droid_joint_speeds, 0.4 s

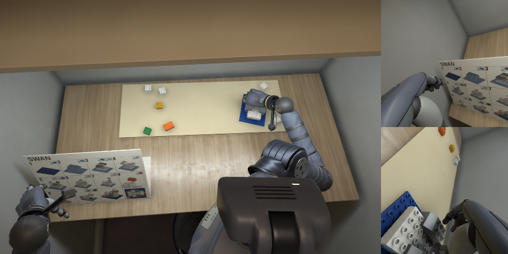R joints -38 23 49 121 58 -57 -68, 308 -536 79, 28 -49 -83, 87 50 -1, 25, tips 15 19 124, 15 75 125, 6 43 74, -10 40 66, -22 40 58. L joints 61 65 -35 119 66 -94 41, 503 314 340, 0 0 -100, -100 0 0, 96, tips 15 12 123, 21 -106 124, 4 -106 125, -13 -107 122, -28 -104 102. Torso joints 734. Camera 167 85 1098, 24 -29 -93, -74 -68 2

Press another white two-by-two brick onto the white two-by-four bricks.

[0.16, 0.21, -0.08, 0.18, -0.16, -0.23, 0.38, 0.69, 0.000, -0.007, 0.000, 0.002, 0.009, 0.000, 0.000, 0.000, 0.000, 0.000, 0.000, 0.000, 0.001, -0.003, 0.005, 0.00, -0.01, 0.00, -0.01, 0.00, 0.00, 0.00, 0.00, 0.000, 0.000, 0.000, 0.000, 0.000, 0.000, 0.000, 0.000, 0.000, 0.000, 0.000, 0.000, 0.000, 0.000, 0.000, 0.000]
